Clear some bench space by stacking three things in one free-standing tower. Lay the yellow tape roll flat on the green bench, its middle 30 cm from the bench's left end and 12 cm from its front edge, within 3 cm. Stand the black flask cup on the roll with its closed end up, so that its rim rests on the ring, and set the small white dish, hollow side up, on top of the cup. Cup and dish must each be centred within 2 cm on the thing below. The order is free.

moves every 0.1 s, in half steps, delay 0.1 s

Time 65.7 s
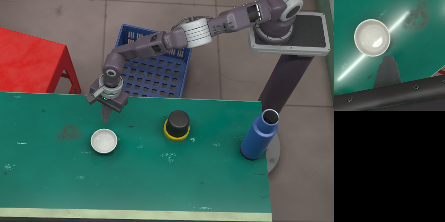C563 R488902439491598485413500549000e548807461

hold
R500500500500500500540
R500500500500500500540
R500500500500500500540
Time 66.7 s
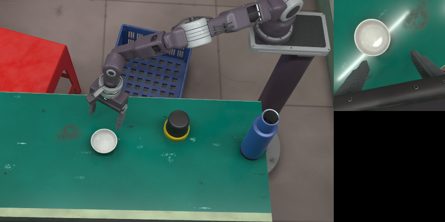C563 R488902439492598485413500549098e548807461

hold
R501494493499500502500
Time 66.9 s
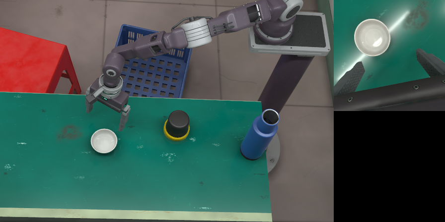C563 R488902439492598485413500549110e548807461

R499482479495500503500
R501478457487500507500
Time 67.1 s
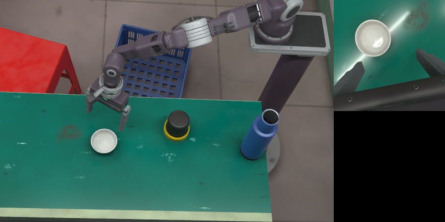C563 R488901438491598484413500549110e548807461

R501480432480500512500
R501494432480500512500
